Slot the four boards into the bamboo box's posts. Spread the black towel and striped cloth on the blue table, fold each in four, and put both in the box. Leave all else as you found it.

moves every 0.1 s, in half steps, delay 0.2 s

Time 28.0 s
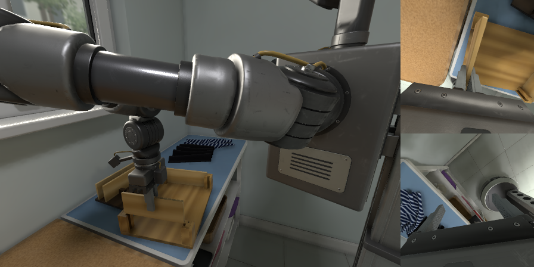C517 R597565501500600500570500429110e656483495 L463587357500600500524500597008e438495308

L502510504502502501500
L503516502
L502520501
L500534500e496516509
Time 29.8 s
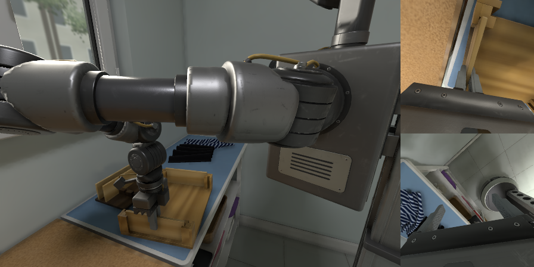C517 R597565501500600500570500429110e656483495 L463604358500600500525500597020e436506312

hold
L501486498
L500464500
L496438509500506500500
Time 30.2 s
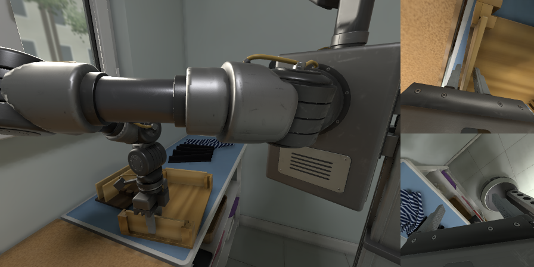C517 R597565501500600500570500429110e656483495 L463604357500600500525500597029e436505312

L488418521500514500500e507440497
L473426547500532500500e506442519
L452458574499554502500e504462551
L439490596498570503500e499484575
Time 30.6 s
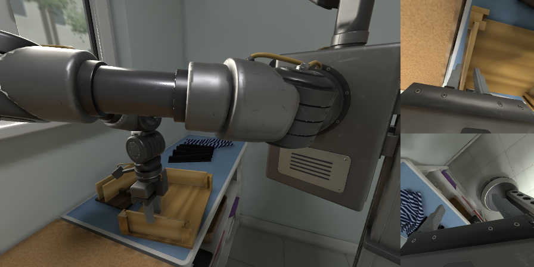C517 R597565501500600500570500429110e656483495 L461590361499600501534499594029e438496312

L432502606498576503500e502492589
L432504606499576502500e506494589
L433502604499576502500
L433502604501576503500
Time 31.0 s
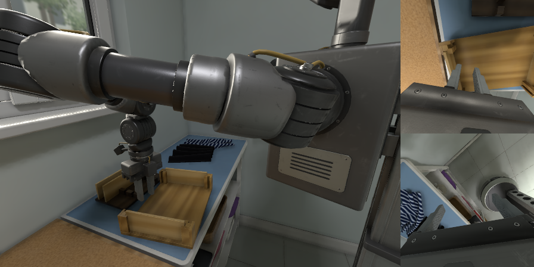C517 R597565501500600500570500429110e656483495 L450589378498600500569501572029e438493327

L433502604499576504500
L433504604499576504500
L432504606499578504500
L432504606501578503500
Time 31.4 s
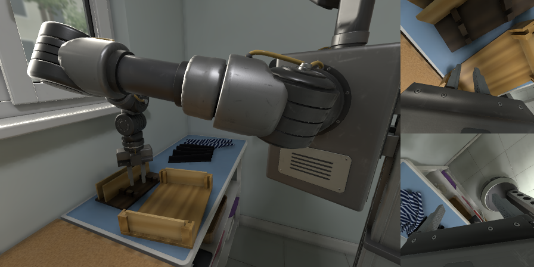C517 R597565501500600500570500429110e656483495 L437589398497600500595503530029e441493346

L432502606501576503500e541530606
L439504592501568503500e543542600
L452504574501554503500e541540584
L469504544501534503500e532530559
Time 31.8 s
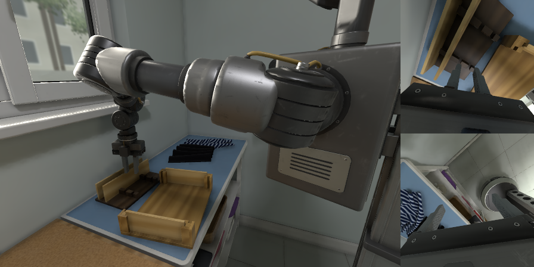C517 R597565501500600500570500429110e656483495 L423590420496600501597504475029e449498366

L485502521501516503500e517514529
hold
L498500499
hold
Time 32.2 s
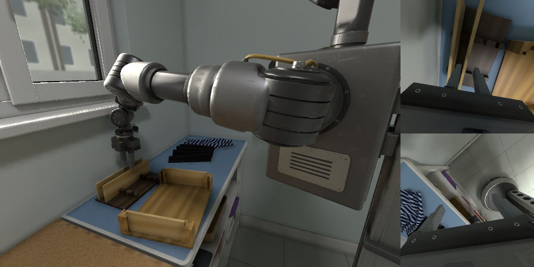C517 R597565501500600500570500429110e656483495 L420590426496600502592505460029e453501374

L499502502
L499516502
L500534500
L498548499
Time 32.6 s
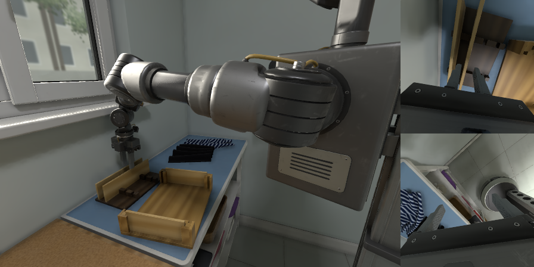C517 R597565501500600500570500429110e656483495 L419591426495600502592505460029e453502374

L497554501
L497552501e504546508
L499542502e504542508
L500526500
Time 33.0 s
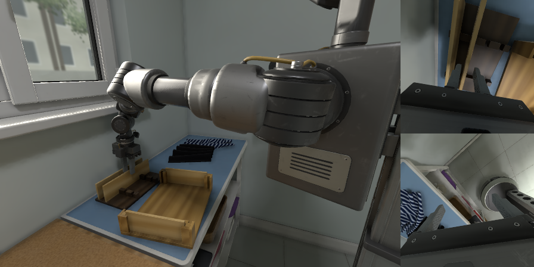C517 R597565501500600500570500429110e656483495 L419600426496600502592505460029e454509375

hold
hold
hold
L500500500500500500471
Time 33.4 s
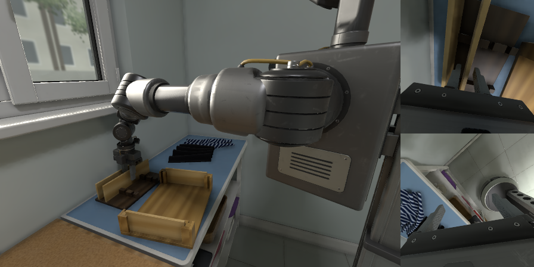C517 R597565501500600500570500429110e656483495 L419604426495600502592505460029e454513376

hold
hold
hold
hold
hold
